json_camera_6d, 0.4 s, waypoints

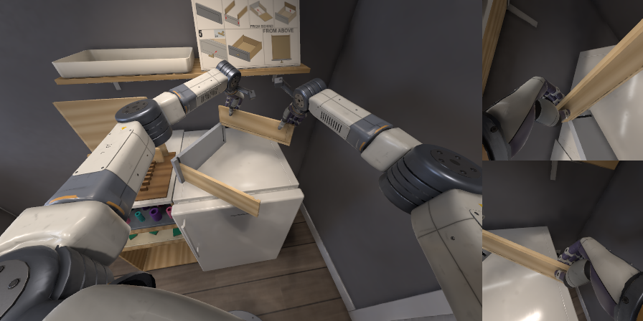R 171 -148 691, -34 57 75, 48 -58 66, 7, tips 16 34 124, 22 55 125, 4 56 126, -12 55 122, -26 54 109. L -41 -228 778, -30 60 74, -48 58 -66, 7, tips 15 -35 124, 20 -56 125, 4 -57 126, -12 -57 121, -28 -53 109. Base. Head 22 43. Camera 575, 0 -73 -68
{"right": {"position": [0.171, -0.148, 0.691], "rotation": [-0.808, -0.584, 0.078, 0.481, -0.578, 0.659], "gripper": 0.007, "thumb": [0.016, 0.034, 0.124], "index": [0.022, 0.055, 0.125], "middle": [0.004, 0.056, 0.126], "ring": [-0.012, 0.055, 0.122], "little": [-0.026, 0.054, 0.109]}, "left": {"position": [-0.041, -0.228, 0.778], "rotation": [0.823, 0.554, -0.121, -0.485, 0.575, -0.659], "gripper": 0.007, "thumb": [0.015, -0.035, 0.124], "index": [0.020, -0.056, 0.125], "middle": [0.004, -0.057, 0.126], "ring": [-0.012, -0.057, 0.121], "little": [-0.028, -0.053, 0.109]}, "base": [0.000, 0.000, 0.000], "head": [0.382, 0.749]}

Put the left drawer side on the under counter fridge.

{"right": {"position": [0.177, -0.151, 0.685], "rotation": [-0.815, -0.571, 0.102, 0.491, -0.586, 0.645], "gripper": 0.000, "thumb": [0.019, 0.062, 0.112], "index": [0.020, 0.041, 0.119], "middle": [0.004, 0.050, 0.123], "ring": [-0.011, 0.048, 0.119], "little": [-0.026, 0.052, 0.109]}, "left": {"position": [-0.033, -0.226, 0.777], "rotation": [0.832, 0.537, -0.139, -0.487, 0.585, -0.649], "gripper": 0.000, "thumb": [0.021, -0.060, 0.114], "index": [0.020, -0.042, 0.119], "middle": [0.004, -0.050, 0.123], "ring": [-0.012, -0.053, 0.120], "little": [-0.028, -0.053, 0.109]}, "base": [0.000, 0.000, 0.000], "head": [0.381, 0.749]}
